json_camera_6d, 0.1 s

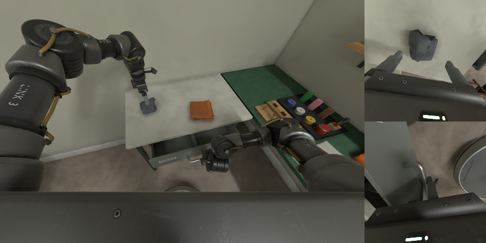R 132 218 726, -10 19 98, 24 96 -16, 12. L -218 -151 719, 0 57 82, 35 77 -53, 110. Base. Head 0 55. Camera 1422, 0 -57 -82
{"right": {"position": [0.132, 0.218, 0.726], "rotation": [0.965, -0.219, 0.141, 0.241, 0.957, -0.159], "gripper": 0.012}, "left": {"position": [-0.218, -0.151, 0.719], "rotation": [0.936, -0.289, 0.199, 0.351, 0.769, -0.535], "gripper": 0.110}, "base": [0.000, 0.000, 0.000], "head": [0.001, 0.959]}

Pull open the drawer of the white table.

{"right": {"position": [0.146, 0.267, 0.694], "rotation": [0.965, -0.213, 0.152, 0.250, 0.921, -0.300], "gripper": 0.000}, "left": {"position": [-0.218, -0.150, 0.716], "rotation": [0.936, -0.289, 0.199, 0.351, 0.770, -0.532], "gripper": 0.110}, "base": [0.000, 0.000, -0.001], "head": [0.000, 0.959]}
